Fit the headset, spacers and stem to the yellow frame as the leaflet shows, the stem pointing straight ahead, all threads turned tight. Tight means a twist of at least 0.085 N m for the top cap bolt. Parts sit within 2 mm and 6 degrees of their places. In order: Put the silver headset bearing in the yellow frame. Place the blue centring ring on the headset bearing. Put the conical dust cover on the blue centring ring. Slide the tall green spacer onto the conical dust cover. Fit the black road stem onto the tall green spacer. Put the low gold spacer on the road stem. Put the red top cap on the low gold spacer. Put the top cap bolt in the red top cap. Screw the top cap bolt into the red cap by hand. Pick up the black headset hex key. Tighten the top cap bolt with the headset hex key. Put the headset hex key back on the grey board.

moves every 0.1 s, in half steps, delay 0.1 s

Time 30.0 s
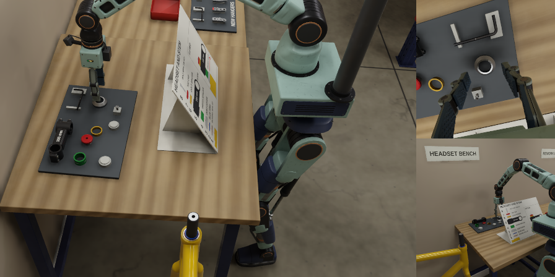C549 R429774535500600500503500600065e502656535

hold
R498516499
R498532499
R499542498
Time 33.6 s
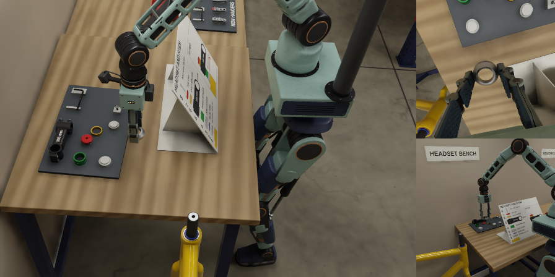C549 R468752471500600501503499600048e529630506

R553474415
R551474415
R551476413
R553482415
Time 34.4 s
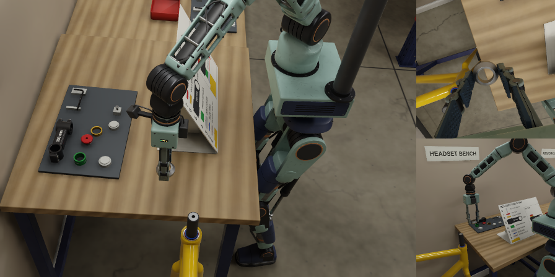C549 R490744435500600501503499600048e541629491

R553502413
R553506415
R550510417
R543510429
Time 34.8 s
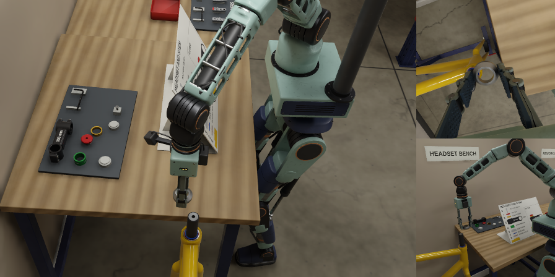C549 R504744414500600501503499600048e545634481

R532510447
R517506469
hold
hold
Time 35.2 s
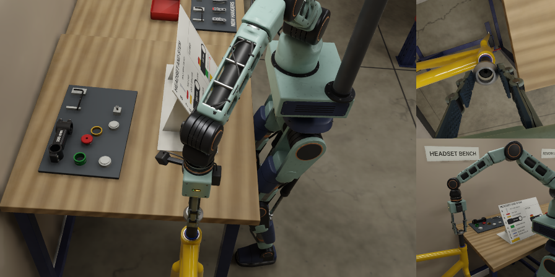C549 R510746404500600501503499600048e548639474

hold
R500500500
R502504501
R502512501
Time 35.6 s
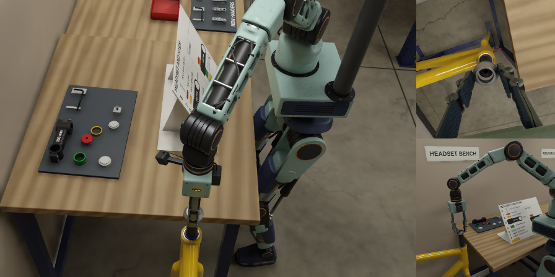C549 R510746404500600500503500600048e548639474

R500524500
R498534499
R500542500
R500556500
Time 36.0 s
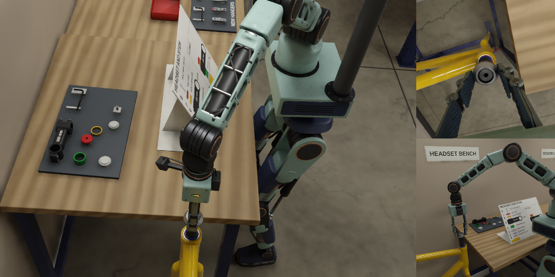C549 R510751404500600500503500600048e547641473

R500564500
R500562500
R500548500
R500534500
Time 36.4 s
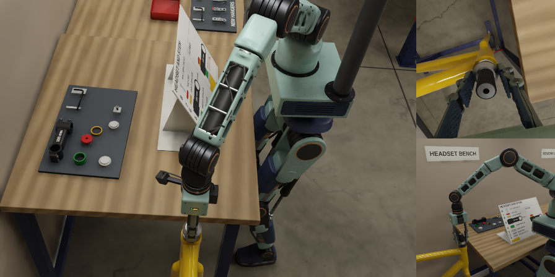C549 R510765404500600501503499600048e545647470

R500520500
hold
hold
R500504500500500500512
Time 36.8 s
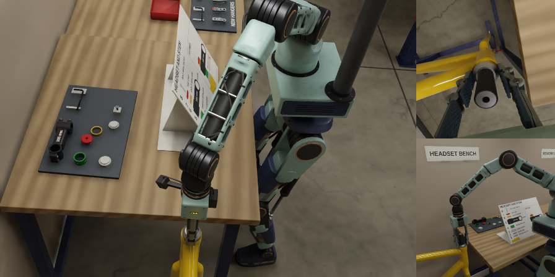C549 R510768404500600500503500600048e544649468

hold
hold
hold
hold
